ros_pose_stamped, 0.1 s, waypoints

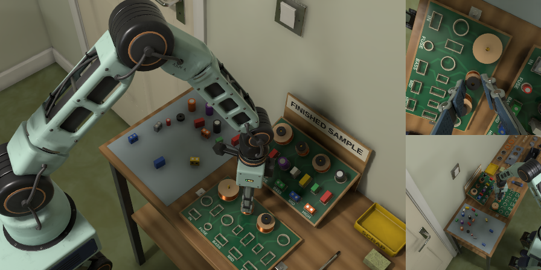R 465 -191 65, 0 0 -100, 79 61 0, 33. Base. Camera -57 -614 1131, 42 48 -77, 74 -67 -1
pose: {position: {x: 0.4653, y: -0.1909, z: 0.0647}, orientation: {x: 0.441, y: 0.897, z: 0.000, w: 0.001}}
gripper: {position: 0.0334}
base: {forward: 0.0000, left: 0.0000, turn_left: 0.000}

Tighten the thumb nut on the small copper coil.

pose: {position: {x: 0.4649, y: -0.1910, z: 0.0644}, orientation: {x: -0.019, y: 1.000, z: -0.001, w: 0.001}}
gripper: {position: 0.0326}
base: {forward: 0.0003, left: 0.0000, turn_left: -0.001}
